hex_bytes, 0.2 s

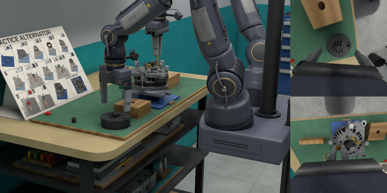R 48 354 1817, 0 100 1, -44 1 -90, 15. L -93 461 1493, 0 100 0, 67 0 -75, 110. Base. Camera 547, 0 28 96, 100 -1 0

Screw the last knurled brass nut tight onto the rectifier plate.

8CA89685E7FE8006F9FFF7FC803801800800800013800800800
